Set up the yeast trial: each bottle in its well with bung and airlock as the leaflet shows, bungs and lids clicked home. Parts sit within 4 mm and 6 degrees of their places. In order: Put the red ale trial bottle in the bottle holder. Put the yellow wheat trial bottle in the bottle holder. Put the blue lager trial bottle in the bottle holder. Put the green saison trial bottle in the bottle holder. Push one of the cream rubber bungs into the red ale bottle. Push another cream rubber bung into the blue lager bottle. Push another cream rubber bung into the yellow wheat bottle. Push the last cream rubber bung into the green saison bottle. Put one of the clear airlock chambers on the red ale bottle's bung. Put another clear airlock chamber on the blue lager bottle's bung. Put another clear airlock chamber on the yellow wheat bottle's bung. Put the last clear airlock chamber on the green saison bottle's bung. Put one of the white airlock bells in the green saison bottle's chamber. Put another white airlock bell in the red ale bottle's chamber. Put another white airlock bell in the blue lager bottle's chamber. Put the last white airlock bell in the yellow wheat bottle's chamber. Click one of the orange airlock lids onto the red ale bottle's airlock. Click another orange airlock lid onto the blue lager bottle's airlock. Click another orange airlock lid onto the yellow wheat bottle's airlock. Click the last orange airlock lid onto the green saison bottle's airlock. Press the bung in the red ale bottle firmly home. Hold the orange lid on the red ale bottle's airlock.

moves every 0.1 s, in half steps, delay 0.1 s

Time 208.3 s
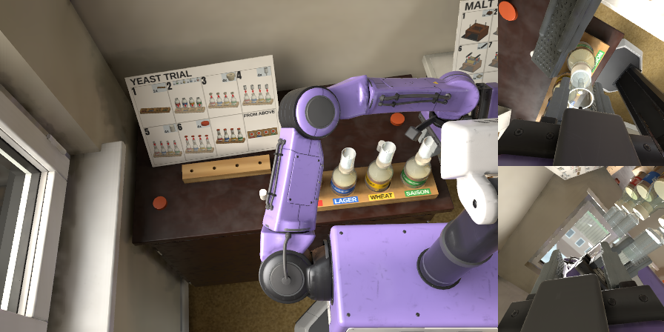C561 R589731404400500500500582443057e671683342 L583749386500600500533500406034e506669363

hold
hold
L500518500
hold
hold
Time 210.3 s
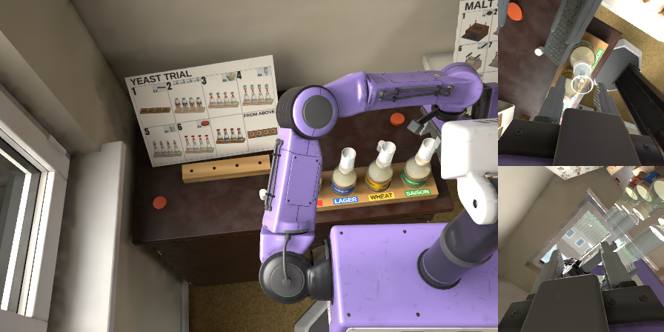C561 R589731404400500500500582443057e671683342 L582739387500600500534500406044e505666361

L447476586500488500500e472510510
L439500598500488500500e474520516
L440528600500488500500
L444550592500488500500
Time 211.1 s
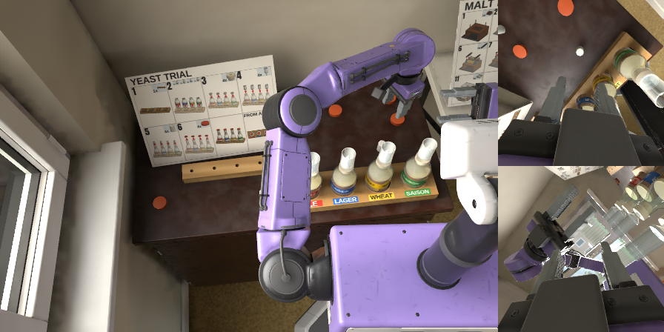C561 R589731404400500500500582443057e671683342 L565747415500600500548500412044e499674367

L501632502502488499500
L502630499502488499500
L502622499502492499500e512558514
L502610499502494499500
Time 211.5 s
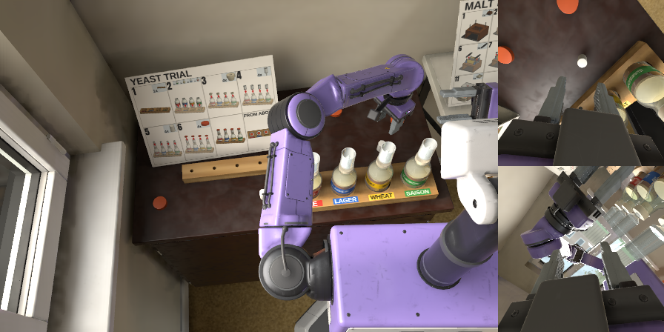C561 R589731404400500500500582443057e671683342 L565769416500600500555500416044e501684370

L502586499
L502560499
L502532499
L500518497
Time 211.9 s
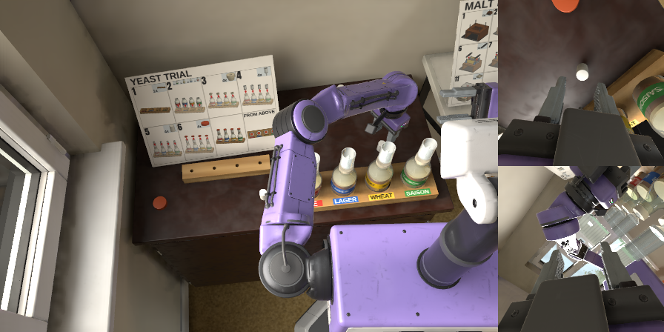C561 R589731404400500500500582443057e671683342 L565782416500600500556500417044e503693372

hold
hold
hold
L500520500500498500500
L502532499
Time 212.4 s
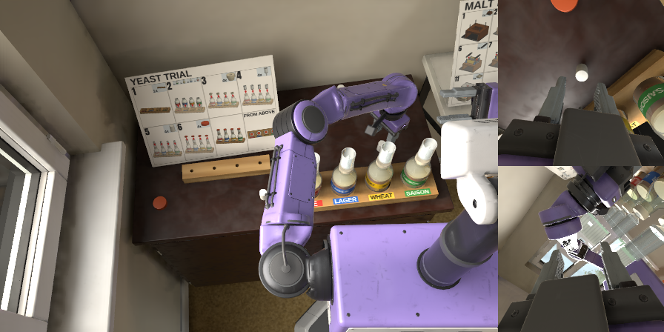C561 R589731404400500500500582443057e671683342 L565783416500600500556500417044e503693372

L503550500
L503560500
L503556500
L502544499
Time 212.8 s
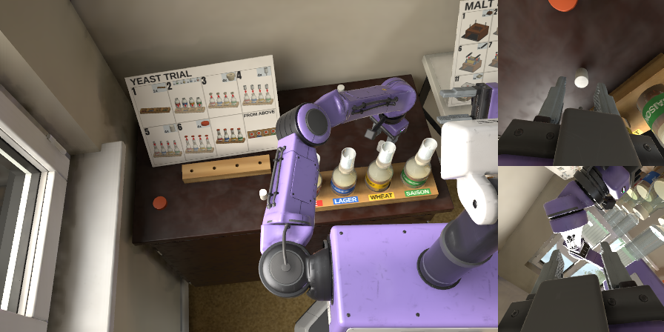C561 R589731404400500500500582443057e671683342 L565789416500600500557500418044e505697372

L500526500
L499516498500500500500
hold
L500510500500500500460
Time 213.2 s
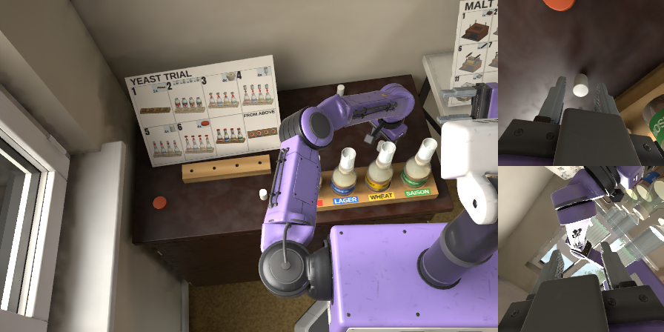C561 R589731404400500500500582443057e671683342 L565793416500600500557500418044e506700372

L500510500500500500460
L500510500500500500477
hold
L500508500
L500498500
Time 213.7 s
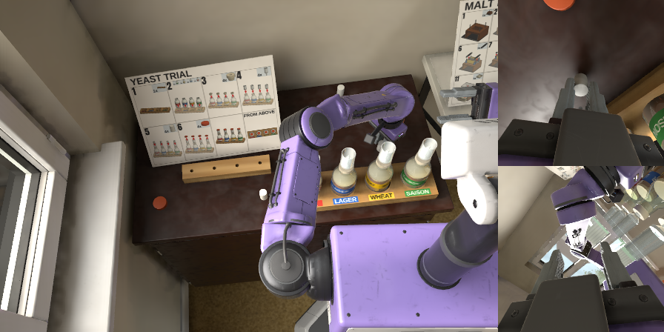C561 R589731404400500500500582443057e671683342 L565793416500600500557500418021e506700372

L500486500
L500478500e490484501
L500480497e490486501
L500490500
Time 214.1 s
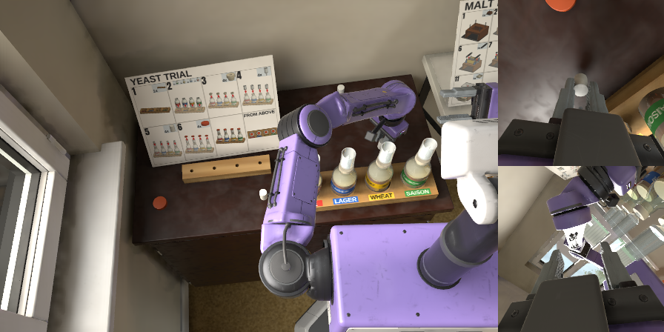C561 R589731404400500500500582443057e671683342 L565788416500600500557500418021e504697372

L500500500
hold
hold
hold
L500498500
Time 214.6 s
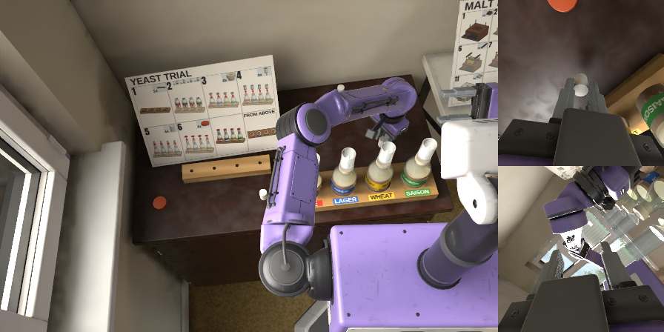C561 R589731404400500500500582443057e671683342 L565787416500600500557500418021e504696372

L500482500500502500500
L500450500500504500500
L499424498498506501500
L499402498498508501500e484442490
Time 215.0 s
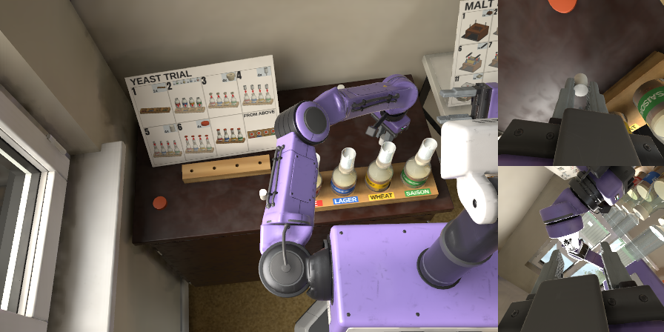C561 R589731405400500500500582442057e671683342 L566780416500600500556500417021e503690371

L499390498498510501500e483444489
L500384500500512500500e483444486
L500382500500512500500e487446485
L500382500498512501500e493450482
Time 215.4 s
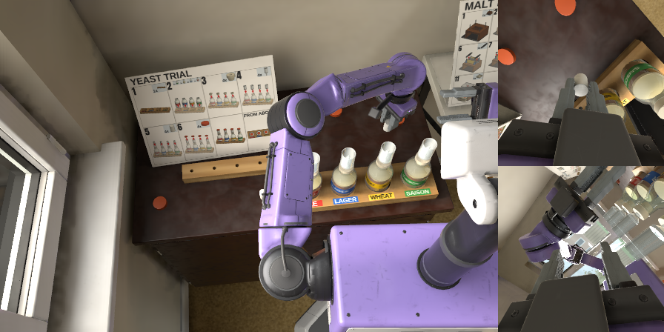C561 R589731404400500500500582443057e671683342 L566758416500600500550500413021e499680369

L502384496498510501500e497452481
L510388484498510501500
L520398465500512500500
L537422438500512500500
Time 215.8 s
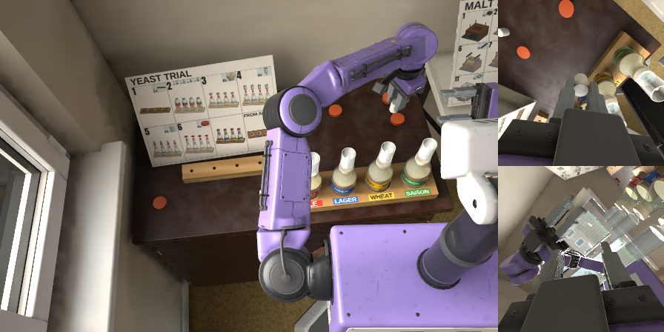C561 R589731404400500500500582443057e671683342 L566738415500600500545500411021e499673366

L550450413500512500500
L560480397498510501500e519466476
L562502396498510501500e521478482
L553528408498508501500
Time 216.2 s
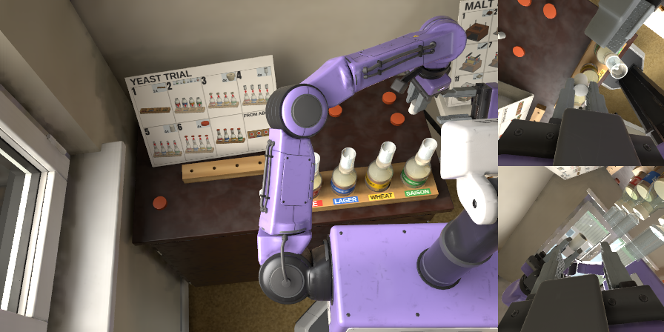C561 R589731404400500500500582443057e671683342 L576725398500600500537500407021e502663360

L542546428499506498500
L524552457499504498500
L510546481
L502534496
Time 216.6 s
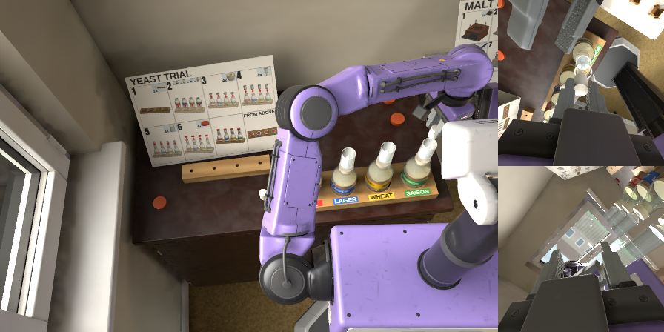C561 R589731404400500500500582443057e671683342 L583730387500600500534500406021e505662359

hold
hold
hold
L498520501
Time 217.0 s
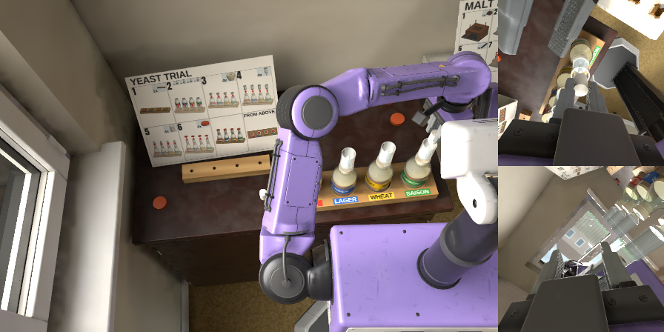C561 R589731404400500500500582443057e671683342 L583733386500600500534500406021e505663359

L497530503
L497538503
L498538501
L499538498e499514508
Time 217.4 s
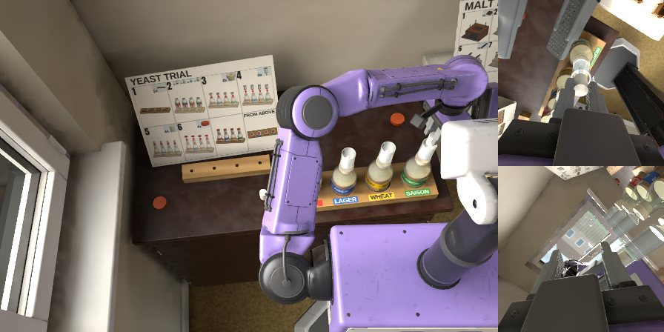C561 R589731404400500500500582442057e671683342 L583737387500600500534500406021e505664360

L499538498
L500536500
L500532500
L500524500
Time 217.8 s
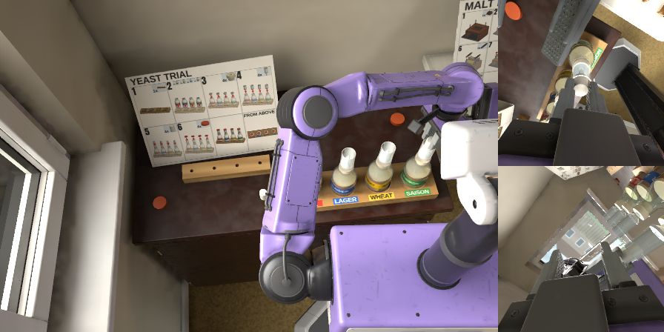C561 R589731404400500500500582443057e671683342 L583741386500600500534500406021e505666361

hold
hold
hold
L500510500500500500519
hold
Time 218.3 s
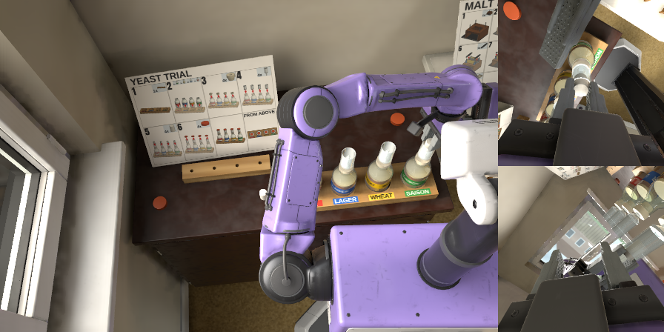C561 R589731404400500500500582443057e671683342 L583743386500600500534500406030e506667362

hold
hold
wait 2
R502510499502498496500 L499496498
R504510499504496486500 L496482501
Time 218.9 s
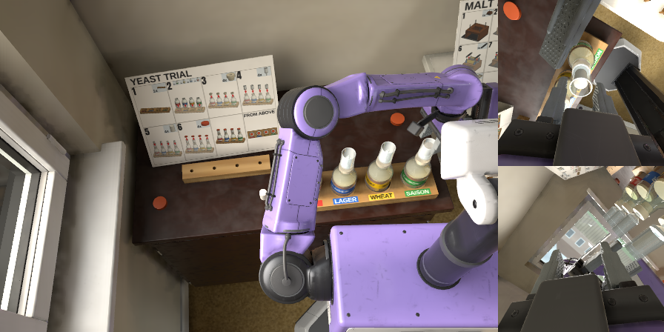C561 R589731404400500500500582443057e671683342 L583743386500600500534500406040e506667362

R509512498508492472500 L477466516
R512514498512488461500 L455464533
R514516498516486450500 L429488552e442500509
R517518501518482443500 L410518567e433516517
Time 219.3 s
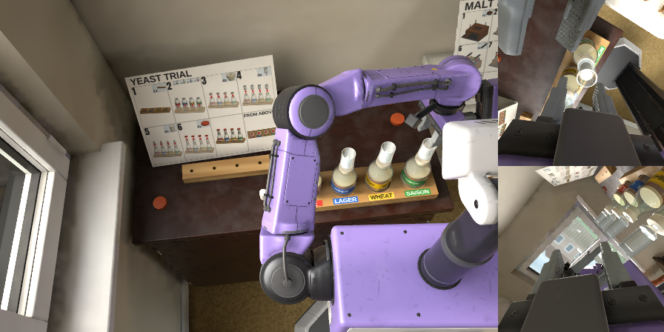C561 R591731404401515496514583447057e669678341 L579736389500600500534500406040e502664361

R520518502518482441500 L400542574e429526518
R523518502517482439500e435420497 L396548572e428528514
R523516499519482439500 L394548563e427528509
R523514499519480439500 L389548554e424526503
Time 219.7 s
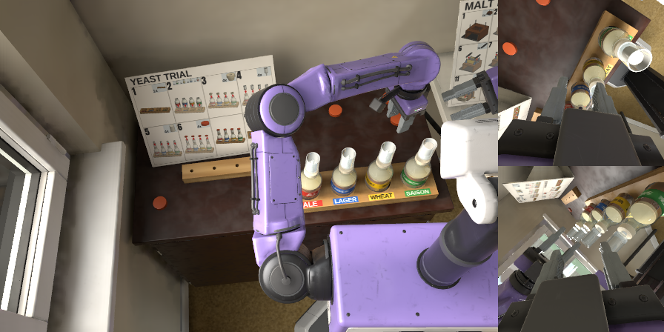C561 R595733404417554489554575461057e658660340 L560741403500600500534499406040e486669364

R524516501518480438500 L384550542e419524497
R525514502518480438500 L380550531e414522488
R527514504518482438500 L378548516e411520481
R528512502518482441500 L376548505e407522473
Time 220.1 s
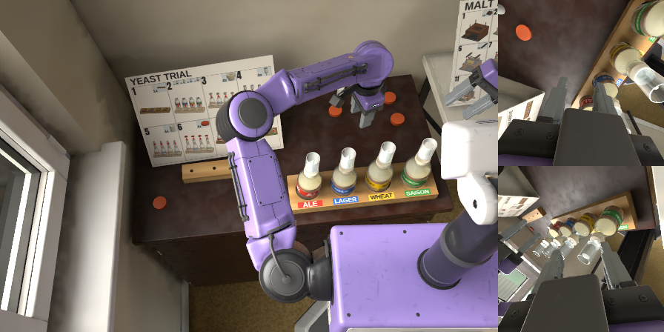C561 R600734405445583489583552478057e643648338 L538748411500600500534500406040e470674362

R529508504518482441500 L377546494e408518465
R529506504518480441500 L376548486e408522459
R529506504516482442500 L385544484e416524456
R528504505516484450500 L396542485
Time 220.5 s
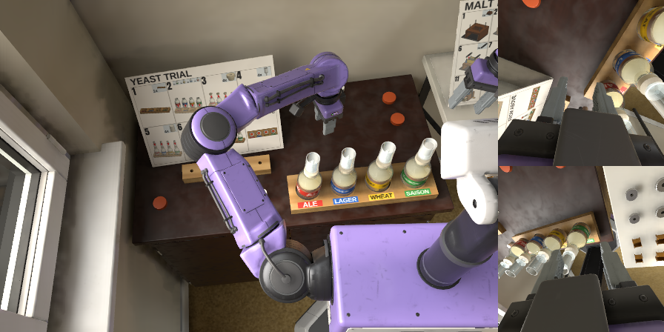C561 R605734405481598495598519493057e626641335 L515755410500600500534500406040e453678355

R528502505510490468500 L420534489
R528502502 L447524493
R523504502 L476516497
hold
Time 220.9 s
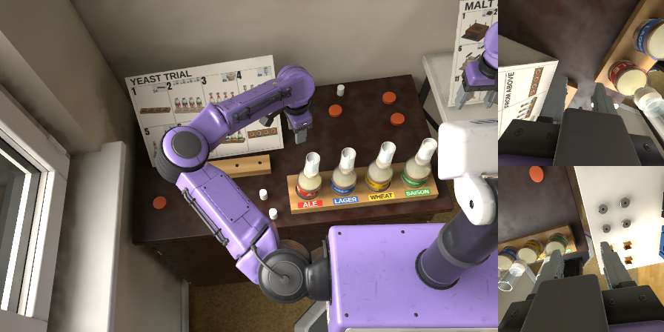C561 R610732406500600500600500499057e620639332 L501759408501600500533500406040e445681350

hold
hold
hold
hold
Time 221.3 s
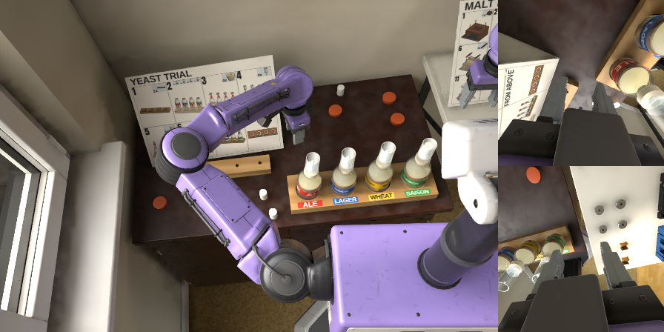C561 R611732406500600500600500499057e620639332 L500759408500600500534500406040e445681350

B500500501
B500500509
B500500525
L496510498 B500500543
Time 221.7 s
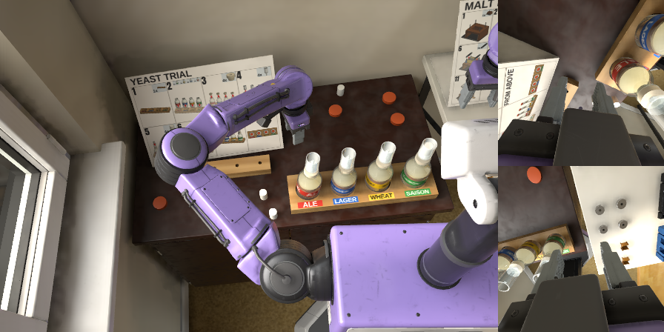C561 R610732407499600500600501500057e620639333 L500759407500600500534500406040e445681349

R493508501 B500500557
R493508501500500497500 B500500566
B500500569
L499510498 B500500566
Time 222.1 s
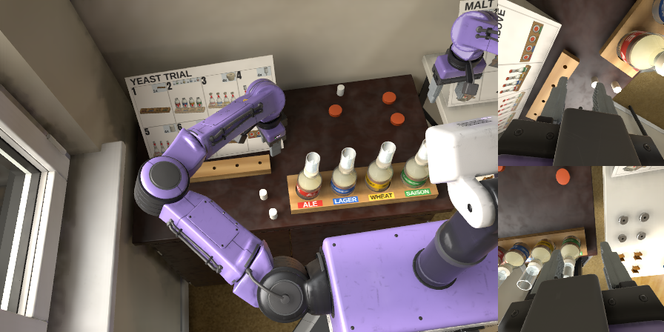C561 R590732414500600500599500515057e611639342 L481759398500600500548500412040e436681332

R502510499 B500500558
L502510499 B500500545
B500500528
R504510499 L504510502
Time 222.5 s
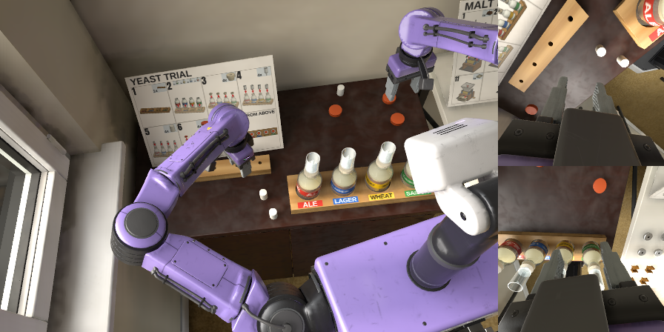C561 R565732418501600500595499532057e598639352 L461759382500600500563500422040e428681308

L505508503
R507510502 L505508503
hold
R500510500
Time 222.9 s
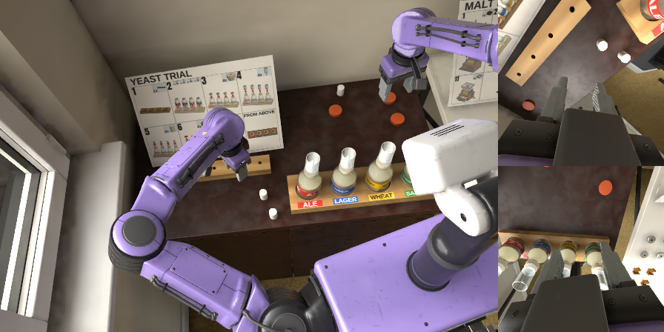C561 R565732418500600500594500533057e598639352 L461759382500600500564500423040e428681308

hold
hold
hold
R502502499 L507508499500498500504
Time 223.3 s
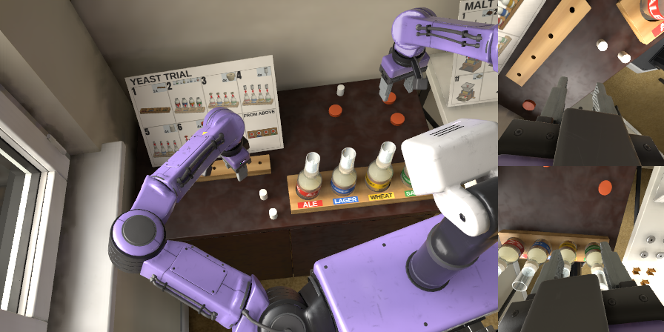C561 R565732418500600500594500533057e599639352 L461759382500600500564500423040e428680309

R500502500 L514518498500496500500
L527536495500492500500
L539558493500488500500
L553574492500482500500
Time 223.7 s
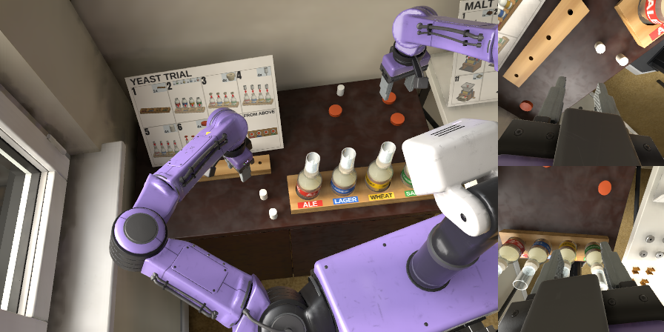C561 R565731418500600500594500533057e599639351 L463761382500600500566500425044e429680310

L562584493500478500500e519516541
L555582493500482500500e518520540
L540578492502488499500e513528534
L520562496
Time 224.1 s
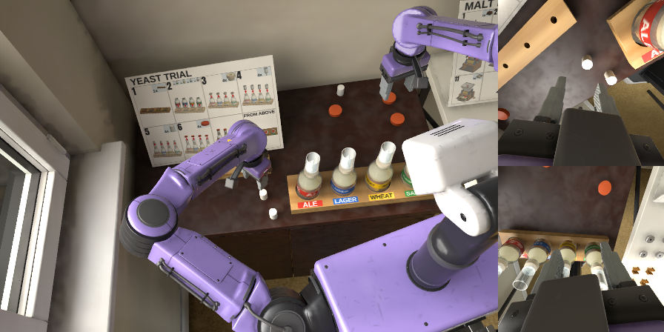C561 R565731418500600500594500533057e599639351 L473774380500600499574500433044e433683317

L509546498
hold
L502516499
hold
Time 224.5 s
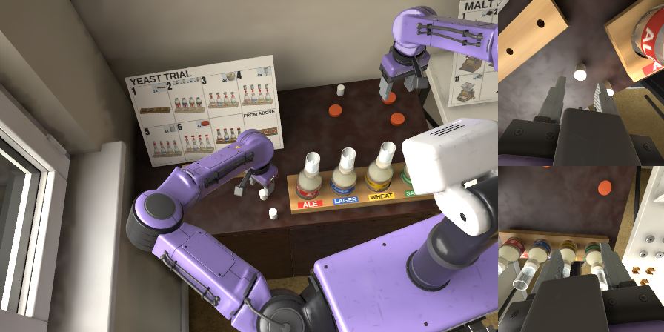C561 R565731418500600500594500533057e599639352 L476781380500600500576500435044e434686320

hold
hold
L498520501
L498534501
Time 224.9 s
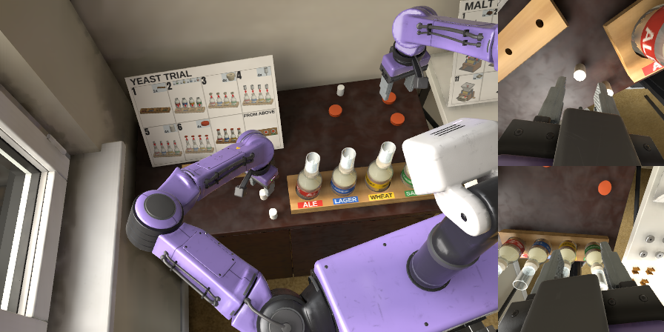C561 R565731418500600500594500533057e599639352 L476782380500600500576500435044e433686320

L498554501498500501500
L498564501
L497560500
L498546501
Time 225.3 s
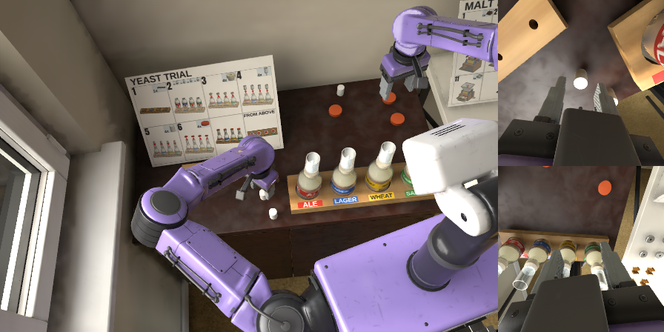C561 R565731418500600500594500533057e599639351 L476791380500600499576500435044e435690324

L500528500
hold
hold
L500510500
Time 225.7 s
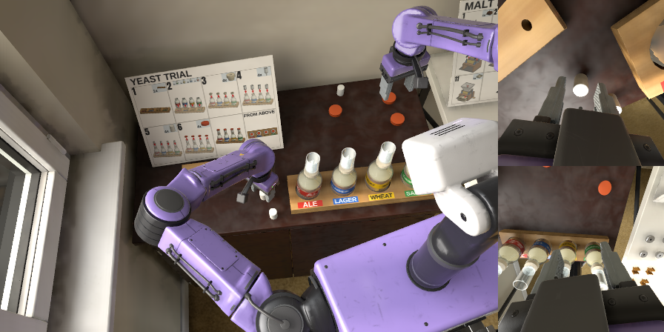C561 R565731418500600500594500533057e599639351 L476793380500600500576500435044e435691324

L500510500500500500460
L500510500500500500460e496504495
L500510500500500500461e496504495
Le497502497
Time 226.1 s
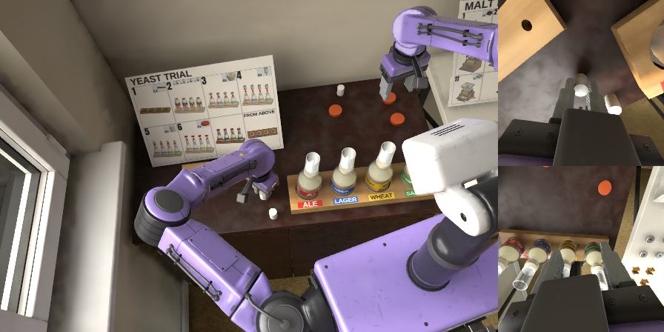C561 R565731418500600500594500533057e599639351 L476793380500600500576500435021e435692324

L500508500
L500498500
L500486500
L500478500
